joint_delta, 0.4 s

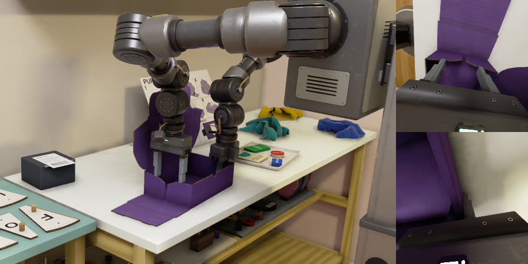R joints 78 9 -124 93 -53 -16 -11, 453 -105 815, 6 1 -100, 7 -100 0, 9. L joints 83 16 -115 96 -64 -8 82, 475 134 882, -1 0 -100, 100 5 -1, 74. Torso joints 844. Camera -382 1250 1390, 55 -80 -26, -81 -58 6

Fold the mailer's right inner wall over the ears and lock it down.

R494499498491505500497498 L529546486543508508373460 T499
